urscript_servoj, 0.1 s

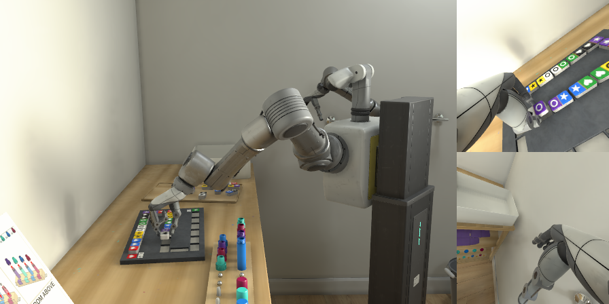R joints 42 82 -2 122 81 -97 44, 547 -423 1061, 0 0 -100, 100 0 0, 104, tips 9 -10 133, 25 112 135, 7 113 135, -11 113 131. L joints 62 135 -102 133 43 -39 91, 335 664 845, 0 0 -100, -67 -74 0, 10, tips 15 -32 134, 16 -68 136, 7 -48 68, -11 -47 60. Torso joints 553. Base. Camera -694 1424 1349, 69 -70 -20, -72 -70 -2
servoj([0.7381, 1.4338, -0.0396, 2.1358, 1.4198, -1.7007, 0.7670]) # right
rq_move(0) # right
set_thumb([0.009, -0.010, 0.133]) # right
set_index([0.025, 0.112, 0.135]) # right
set_middle([0.007, 0.113, 0.135]) # right
set_ring([-0.011, 0.113, 0.131]) # right
servoj([1.0887, 2.3522, -1.7807, 2.3176, 0.7544, -0.6826, 1.5924]) # left
rq_move(230) # left
set_thumb([0.015, -0.032, 0.134]) # left
set_index([0.016, -0.068, 0.136]) # left
set_middle([0.007, -0.048, 0.068]) # left
set_ring([-0.011, -0.047, 0.060]) # left
set_torso([0.553])
set_base([0.000, 0.000, 0.0000])

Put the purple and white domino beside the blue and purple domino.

servoj([1.0934, 2.3411, -1.8067, 2.3140, 0.7187, -0.6776, 1.6198]) # left
rq_move(255) # left
set_thumb([0.016, -0.047, 0.130]) # left
set_index([0.018, -0.054, 0.131]) # left
set_middle([0.007, -0.048, 0.069]) # left
set_base([0.000, 0.000, -0.0003])
